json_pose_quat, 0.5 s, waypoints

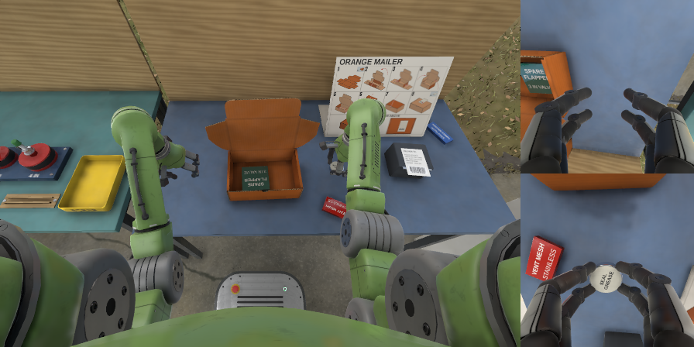R 511 -274 851, 0 0 -100, 100 4 0, 27, tips 19 -23 145, 18 20 146, -18 22 147, -18 -26 147. L 453 239 925, 18 -8 -98, -4 100 -9, 45, tips 19 31 146, 18 -30 147, -18 -31 147, -18 30 147. Base. Head 0 60. Camera 101 -1 1517, 50 0 -87, 0 -100 0
{"right": {"position": [0.511, -0.274, 0.851], "rotation": [0.000, -0.692, -0.722, 0.000], "gripper": 0.027, "thumb": [0.019, -0.023, 0.145], "index": [0.018, 0.020, 0.146], "middle": [-0.018, 0.022, 0.147], "ring": [-0.018, -0.026, 0.147]}, "left": {"position": [0.453, 0.239, 0.925], "rotation": [0.091, -0.025, 0.995, -0.041], "gripper": 0.045, "thumb": [0.019, 0.031, 0.146], "index": [0.018, -0.030, 0.147], "middle": [-0.018, -0.031, 0.147], "ring": [-0.018, 0.030, 0.147]}, "base": [0.000, 0.000, 0.000], "head": [0.000, 1.048]}

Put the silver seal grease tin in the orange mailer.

{"right": {"position": [0.482, -0.169, 0.895], "rotation": [0.000, -0.687, -0.726, 0.000], "gripper": 0.012, "thumb": [0.018, -0.002, 0.136], "index": [0.019, -0.014, 0.129], "middle": [-0.017, -0.014, 0.129], "ring": [-0.017, 0.014, 0.127]}, "left": {"position": [0.452, 0.240, 0.925], "rotation": [0.091, -0.025, 0.995, -0.042], "gripper": 0.046, "middle": [-0.018, -0.030, 0.147], "ring": [-0.018, 0.031, 0.147]}, "head": [0.002, 1.047]}
